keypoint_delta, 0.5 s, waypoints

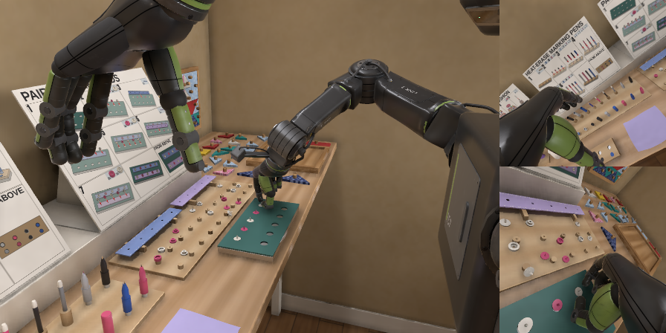R 33 420 870, 0 100 0, -29 0 96, 10, tips 18 29 106, 18 63 108, 7 44 66, -10 42 59, -22 40 54. L -105 108 335, 0 100 0, 94 0 -33, 96, tips 15 12 123, 21 -106 124, 4 -106 125, -13 -107 122, -28 -104 102. Base. Camera 435, 0 34 94, 100 0 0

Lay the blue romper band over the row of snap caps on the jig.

R500487500499501505501501496t500502500i500500500m500499508r500498505l501498505 L500500500500500500500500500 B500500500
